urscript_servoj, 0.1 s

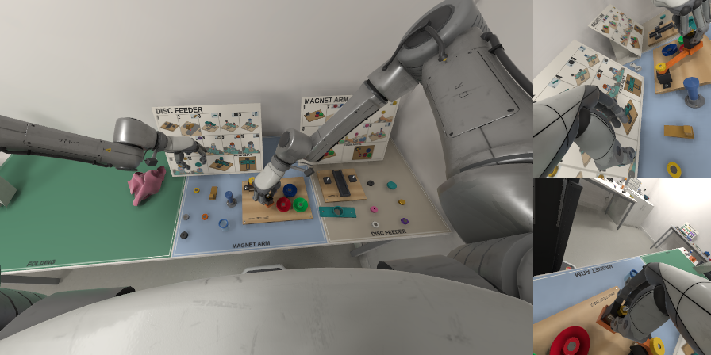R joints 94 39 -134 110 -10 16 63, 419 -35 100, 0 -1 -100, -50 87 -1, 18, tips 15 31 134, 25 65 135, 6 65 135, -11 47 60. L joints 87 69 -128 113 37 -3 44, 576 239 132, 0 -1 -100, -51 86 -1, 41, tips 14 -22 134, 25 -79 136, 7 -80 135, -11 -43 71. Torso joints 808. Base. Head -5 57. Camera 126 -5 693, 54 -5 -84, -9 -100 0
servoj([1.6382, 0.6741, -2.3334, 1.9187, -0.1716, 0.2745, 1.1007]) # right
rq_move(211) # right
set_thumb([0.015, 0.031, 0.134]) # right
set_index([0.025, 0.065, 0.135]) # right
set_middle([0.006, 0.065, 0.135]) # right
set_ring([-0.011, 0.047, 0.060]) # right
servoj([1.5251, 1.1989, -2.2285, 1.9789, 0.6526, -0.0439, 0.7745]) # left
rq_move(153) # left
set_thumb([0.014, -0.022, 0.134]) # left
set_index([0.025, -0.079, 0.136]) # left
set_middle([0.007, -0.080, 0.135]) # left
set_ring([-0.011, -0.043, 0.071]) # left
set_torso([0.808])
set_base([0.000, 0.000, 0.0000])
set_head([-0.0875, 0.9944])

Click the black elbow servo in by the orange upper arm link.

servoj([1.6303, 0.6699, -2.3333, 1.9122, -0.1717, 0.2726, 1.0982]) # right
rq_move(248) # right
set_thumb([0.014, 0.068, 0.118]) # right
set_index([0.023, 0.051, 0.129]) # right
set_middle([0.005, 0.043, 0.123]) # right
set_ring([-0.011, 0.046, 0.061]) # right
rq_move(154) # left
set_base([0.000, 0.000, -0.0002])
